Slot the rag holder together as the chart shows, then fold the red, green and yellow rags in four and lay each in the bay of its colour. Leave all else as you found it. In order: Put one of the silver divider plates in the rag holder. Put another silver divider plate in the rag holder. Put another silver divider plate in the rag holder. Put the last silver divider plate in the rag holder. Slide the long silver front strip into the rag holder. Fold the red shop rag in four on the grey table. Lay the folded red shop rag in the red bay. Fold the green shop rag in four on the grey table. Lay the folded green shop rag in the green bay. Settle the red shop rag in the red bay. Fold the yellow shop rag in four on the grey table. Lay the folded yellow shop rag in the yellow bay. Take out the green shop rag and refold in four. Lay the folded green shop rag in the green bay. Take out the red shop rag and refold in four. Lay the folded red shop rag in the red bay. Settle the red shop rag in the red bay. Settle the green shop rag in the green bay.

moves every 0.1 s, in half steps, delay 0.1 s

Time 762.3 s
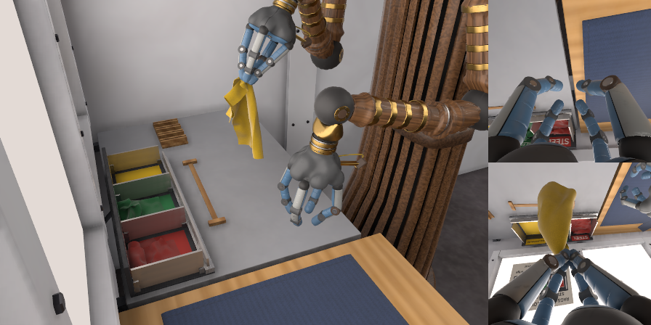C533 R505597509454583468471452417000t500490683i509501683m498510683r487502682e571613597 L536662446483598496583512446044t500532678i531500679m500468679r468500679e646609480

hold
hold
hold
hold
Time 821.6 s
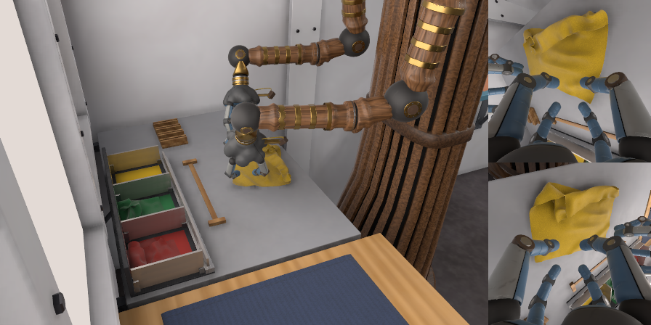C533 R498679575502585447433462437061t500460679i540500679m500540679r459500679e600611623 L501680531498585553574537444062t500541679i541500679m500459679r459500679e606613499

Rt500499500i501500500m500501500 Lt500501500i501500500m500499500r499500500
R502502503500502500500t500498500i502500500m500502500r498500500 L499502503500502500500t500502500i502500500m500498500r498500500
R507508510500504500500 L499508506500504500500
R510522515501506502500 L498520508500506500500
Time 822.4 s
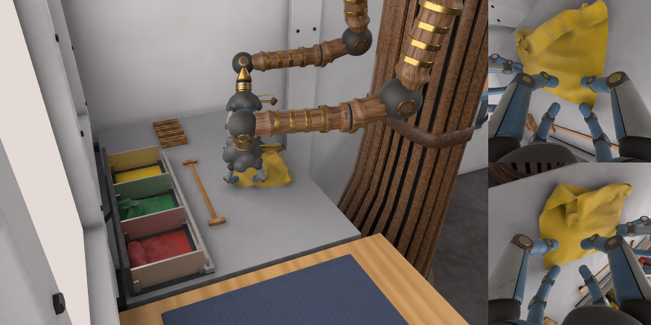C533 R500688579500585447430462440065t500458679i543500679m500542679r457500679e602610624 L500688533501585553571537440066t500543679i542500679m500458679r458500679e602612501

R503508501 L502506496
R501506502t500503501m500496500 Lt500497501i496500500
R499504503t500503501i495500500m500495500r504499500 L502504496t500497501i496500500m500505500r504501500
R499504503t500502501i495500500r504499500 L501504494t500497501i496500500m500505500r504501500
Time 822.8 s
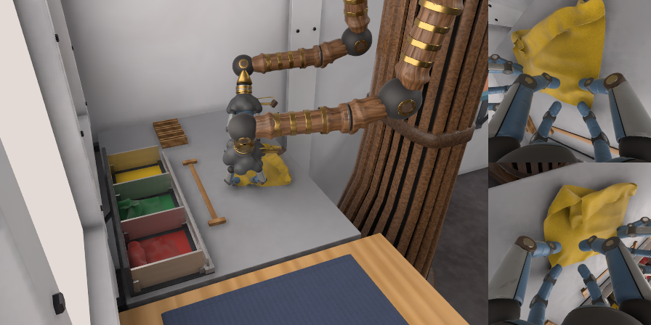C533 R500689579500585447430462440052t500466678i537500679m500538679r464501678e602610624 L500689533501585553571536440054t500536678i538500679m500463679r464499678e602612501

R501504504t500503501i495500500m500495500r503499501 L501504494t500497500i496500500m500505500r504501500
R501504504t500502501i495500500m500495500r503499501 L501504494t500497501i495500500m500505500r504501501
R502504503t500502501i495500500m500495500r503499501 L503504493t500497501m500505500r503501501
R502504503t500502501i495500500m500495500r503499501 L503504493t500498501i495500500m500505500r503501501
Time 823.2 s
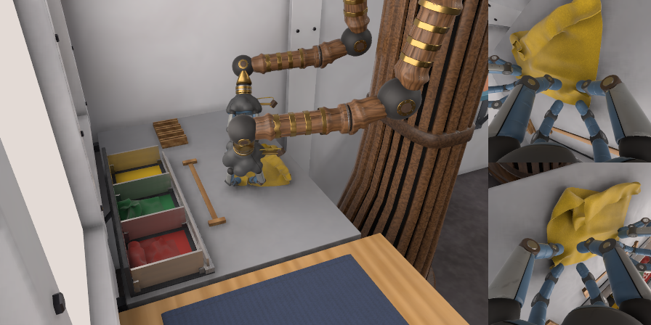C533 R500690580500585447430462440041t500472678i531500679m500532679r470501678e602610624 L500690531501585553572536440041t500530678i533500679m500469679r470499678e602612500

R502504506t500502501i495500500m500495500r504499501 L504504495t500497501i495500500m500505500r504501500
R502504506t500502501i495500500m500495500r504499501 L502504496t500497501i495500500m500505500r504501501
R501504504t500502501i495500500m500495500r504499500 L501504494t500497501i495500500m500505500r504501501
R502504503t500502501i495500500m500495500r504499500 L501504494t500497501i495500500m500505500r504501501
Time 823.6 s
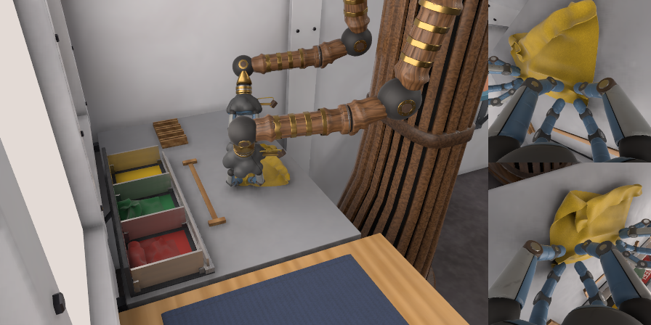C533 R500690581500585447430462440030t500477677i526500679m500527679r476501678e602610624 L500690530501585553572537440030t500524678i528500679m500474679r476499678e602612500

R502504503t500502502i495500500m500495500r504499501 L504504495t500497501i495500500m500505500r504501500
R502504506t500502502i494500500m500495500 L504504495t500497501i495500500m500505500r504501500
R502504506t500502502i494500500m500495500r504499501 L503504493t500497501i495500500m500506500r504501500
R502504503t500503501i494500500m500495500r504499501 L501504494t500497501i495500500m500506500r504501501
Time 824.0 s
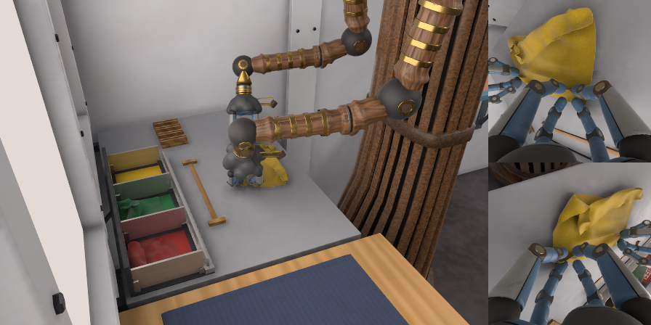C533 R500691583500585447430462440018t500483678i520500679m500521679r482501678e602610624 L500691529501585553571537440018t500517678i522500679m500480679r481499678e602612500

R502504503t500503501i494500500m500494500r504499501 L502504496t500497501i495500500m500506500r504501501
R501504504t500503501i494500499m500494499r504499500 L504504495t500497501i494500500m500506500r504502501
Rt500503501i494500499m500494499r505498500 L504504495t500496501i494500500m500506500r505502500
R501504502t500503501i494500500m500494500r505497500 Lt500496501i494500500m500507500r505502500
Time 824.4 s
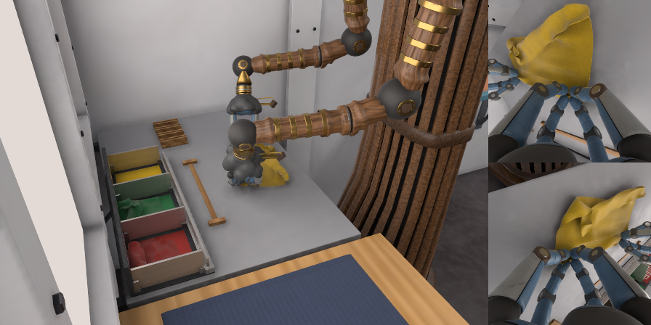C533 R500691583500585447430462440007t500488678i514500679m500515679r485503679e601610624 L500691529501585553571537440007t500512679i516500679m500486680r486498679e601612500

Rt500504500i494500499r504497499 Lt500496500i494500499m500507499r506502499
Rt500499500i493500499m500493499r501496499 Lt500500499i493500499m499509500r507503499
Rt500499499i490500500m500491498 Lt500500499i493500499m499510499r509503499
Rm500490500 Li492500499m499510498r503503498
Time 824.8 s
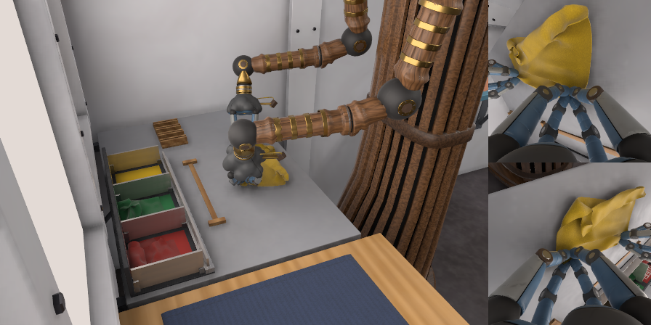C533 R500691583500585447430462440006t500488679i512499683m499514681r485504680e601610623 L500691528500585553571537441003t500512679i513501681m501489683r488497681e601612500

R502504499t500501499i489501497m501494496r504496498 Li490499500
Rt500505498i488501491m501489493r508496496 Li489499498r502503497
Rt500508496i483502487m501485489r513497493 Lt500496498i490499494m498511495r511503496
R502502499t500512494i478502483m502478486r519496489 Lt500492496i484498488m499518491r518503492
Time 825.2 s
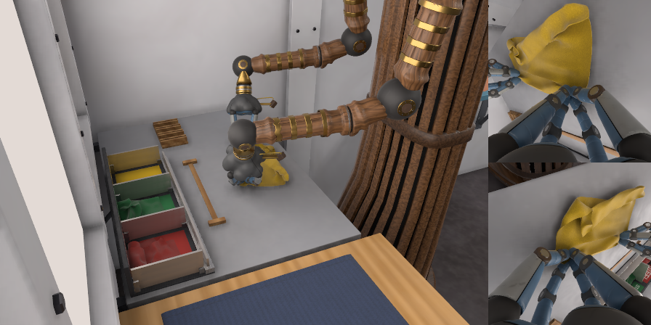C533 R500691583500585447430462440003t500489678i511498682m498512681r486504679e601610624 L500691528500585553571537440002t500512679i509502683m501491683r487497681e601612500

R502496499t500512493i476502484m502478486r520496488 L503498501t500488493i479498484m499525486r524503487
R502486496 L504488502t500487492i477498483m499526484r525503485
R501470494t500510494i479503487m501482489r517496490 L502470503i477498485m499526485
R504452495t500507497i484503491m501488493r512496494 L502450503
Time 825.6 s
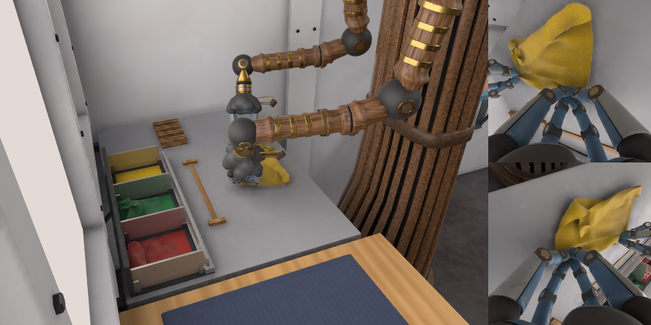C533 R500688583500585447430462440002t500489678i511497681m499511680r486504679e602610624 L500688529501585553572536440000t500512679i510502681m502492683r489497681e602612500

R504448495t500506497i486503492m501489494r510496495 L502448503
R503458498i485503492r511496495 L504460502
R502476499t500508496i483503490m501486492r513496493 L503476501
R502490499t500506496i485503491m501488493r512496494 L502490499
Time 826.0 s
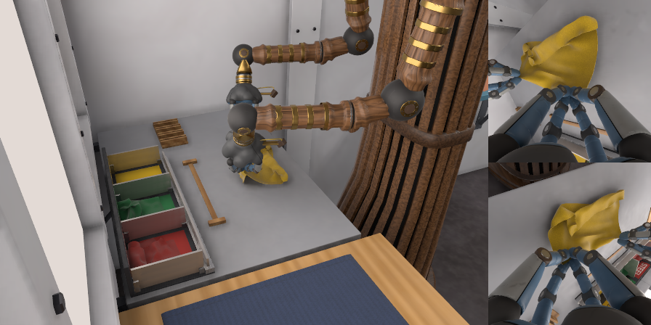C533 R500680583500585447430462440003t500489679i511497682m499511680r486504680e604610624 L500679530500585553571537440000t500512679i510502681m502491683r489497681e604612499

Rt500506497i486503492m501489494r511496495
hold
hold
L503498501
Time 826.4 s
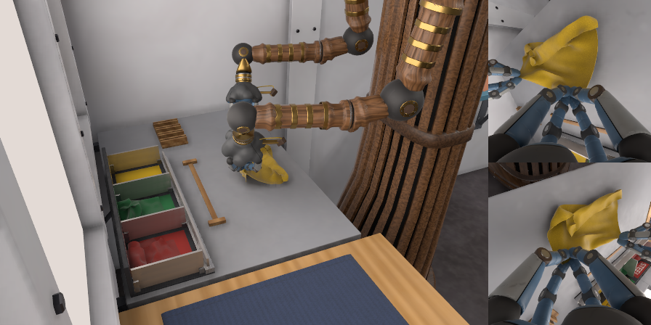C533 R500679582500585447430462440003t500488679i512497681m499511680r486503680e603610624 L500679529501585553572537440000t500512679i510502681m502491683r489497681e603612499

hold
hold
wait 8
R498488497501498502500 L503490498497498502500
R493476493503496505500 L504476495496496505500
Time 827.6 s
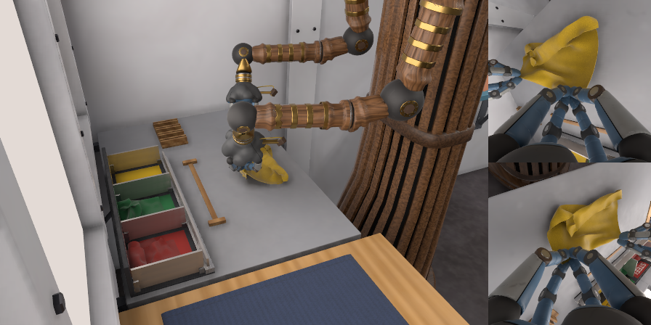C533 R499679582500585447430462439003t500488679i511497681m499511680r486503680e603610624 L500678529500585552572536441000t500512679i510502681m502491683r489497681e604612499

R485456486506490508500 L504456492491490508500
R478436481508486512500 L504438488488486511500
R466420472509484513500t500507496i485503491m501488493r512497493 L499422481485482513500
R456414464509482516500 L492414474484480516500
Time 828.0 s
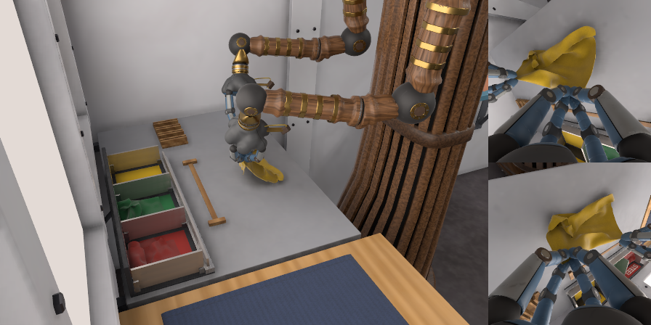C533 R494666578497587452440460431003t500488679i512497681m499511680r486503680e599611623 L500666526488589543575537445000t500512679i510502681m502491683r489497681e612613496

R446414457507482517500t500509495i483503490m501486492r513497492 L481414469487482516500
R443418452505484518500t500507496i484503492m501488494r512497494 L472420463490484514500
R442422450504486517500i485503492m501489494r511497494 L467422459490484514500
R440424451502488518500 L466424460491484516500
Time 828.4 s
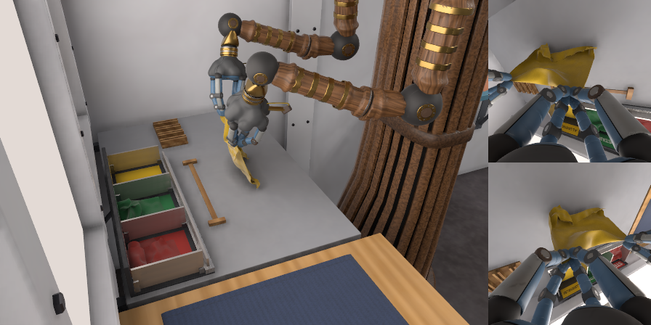C533 R481648569492589455454456423003t500488679i512497682m499511680r486503680e586613618 L493648518473591532577541451000t500512679i510502681m502491683r489497681e613613495

R440420451502488518500 L464424462491486516500
R443422456502490518500 L464422464491486516500
R447426461502492518500 L464428469493488515500
R455436466501494516500 L469438473493490512500
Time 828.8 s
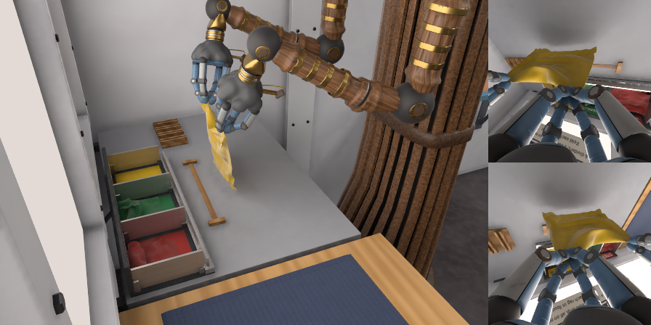C533 R468632559483588456466453419003t500488679i512497682m499511680r486503680e572613610 L485631510460588524577547457000t500511679i510502681m502491683r489497681e608613497

R469454475501496512500 L478454481494494509500
R482472488500498507500 L486472490496496508500
R494486495 L495486496498498504500
L502494499
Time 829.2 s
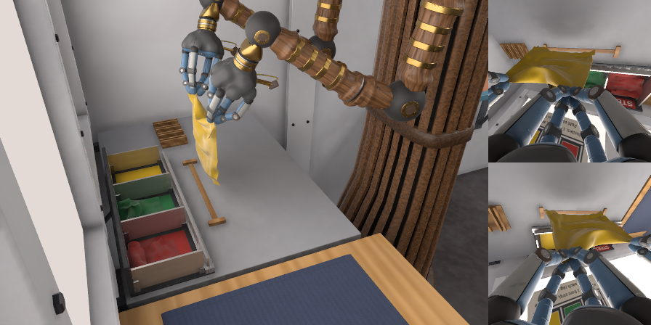C533 R463625555479587455471451418003t500488679i512497682m499511680r486503680e567613606 L480625507455587520576549458000t500511679i510502681m502491683r489497681e604612499

hold
hold
hold
hold
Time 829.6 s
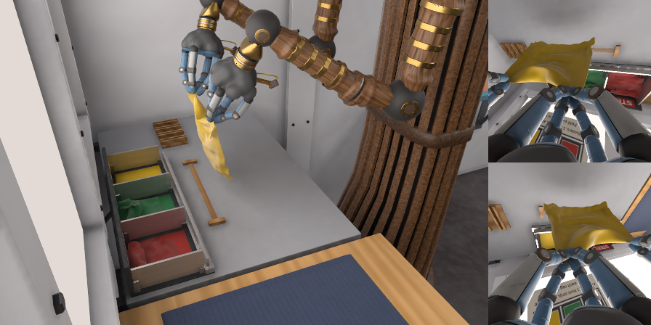C533 R463625555479587455471451418003t500488679i512497682m499511680r486503680e567613606 L481624507455587520576549458000t500511679i510502681m502491683r489497681e604612499

hold
hold
hold
hold
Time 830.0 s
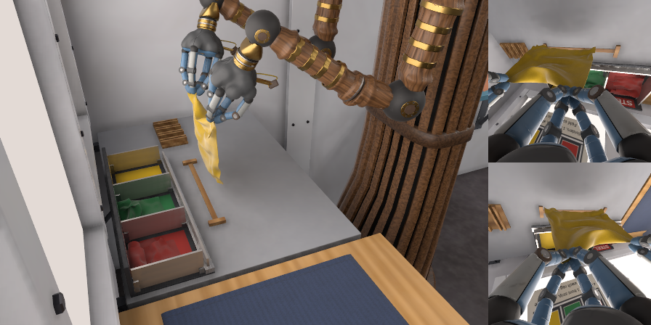C533 R463625555479587455471451418003t500488679i512497682m499511680r486503680e567613606 L481624507455587520576549458000t500511679i510502681m502491683r489497681e604612499

hold
hold
hold
hold
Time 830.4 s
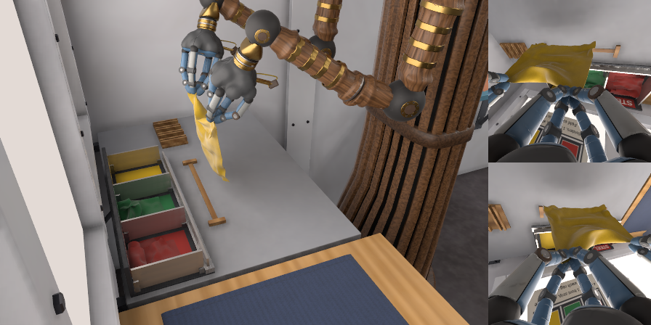C533 R463625555479587455471451418003t500488679i512497682m499511680r486503680e567613606 L481625507455587520576549458000t500511679i510502681m502491683r489497681e604612499

R507510503 L507510500
R513526505502500499500 L514526503501500497500
R527548511502500496500 L530548509502500496500
R543564517503500493500 L545564513503500493500
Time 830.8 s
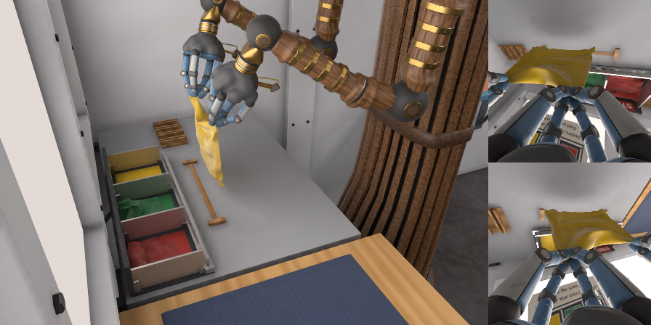C533 R465631557481588456470452417003t500488679i512497682m499511680r486503680e571613609 L483630508457588520577548458000t500511679i510502681m502491683r489497681e609613497

R563570525503500493500 L564572519503500493500e568504458
R575570529503500493500 L576570526503500493500e578500447
R580572528503500493500 L581572527504500492500e575496444
R577574527503500491500 L580576525504500492500
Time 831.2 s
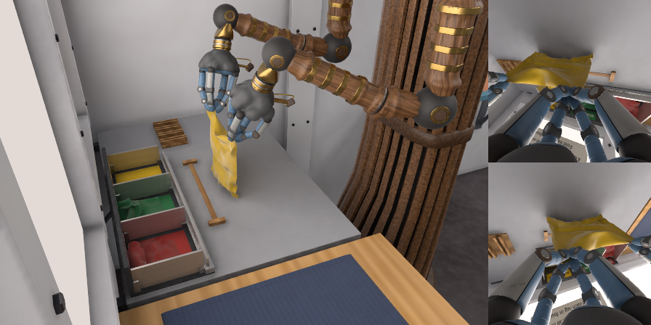C533 R480647563485590458467456416003t500488679i512497682m499511680r486503680e587613618 L499646513462590522580544459000t500511679i510502681m502491683r489497681e625613487

R574576527503500491500 L573578525503500491500
R570580525503500491500 L570580525505502489500
R569582526505500489500 L570580525505502489500
R570580528505500489500 L572580524505500489500
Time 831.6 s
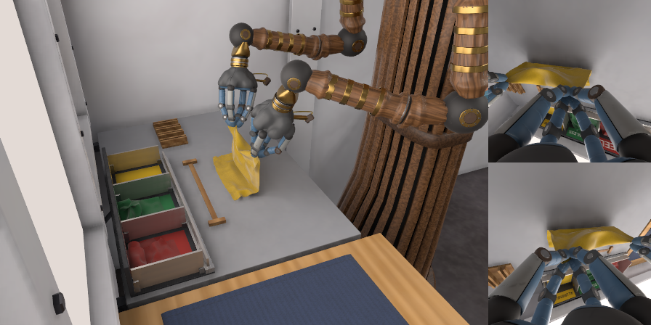C533 R496665568492592461464461415003t500488679i512497682m499511680r486503680e600610626 L514664519468592524583539460000t500511679i510502681m502492683r489497681e637611478

R575576529504500488500t500508496i483503491m501487493r513497493 L574576527507500488500
R578572529504500488500t500507497i485503492m501489494r511497494 L577572527505500487500
R575566529505500487500 L576566526505500487500e527490476
R569558526505500487500t500507496m501488493r512497494 L570558525505500487500e520492479
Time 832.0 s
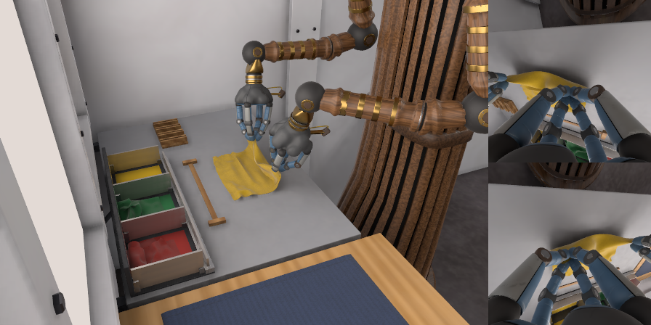C533 R512681575501593464461467414003t500488679i511497681m499511680r486503680e610607632 L531681525477593528586533462000t500511679i510502681m502492683r489497681e645608473

R539550515506500484500i485503492 L542550515506502484500
R512542504506500484500m501489494r511497494 L514542503508502483500
R504528502505500489500t500508496i484503491m501487493r513497493 L506528501505500487500
R512516507503500493500t500507496i485503492m501489494r511497494 L511516505
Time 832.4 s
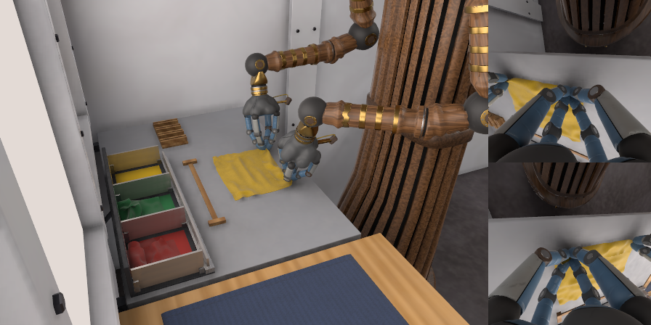C533 R518690577511594467458475413003t500488679i512497682m499511680r486503680e608607631 L537690527487594532589525463000t500511679i510502681m502492683r489497681e644609474

L512506504
R507500503
Rt500508496i483503491m501487493r513497494
Rt500507497i485503492m501489494r511497495
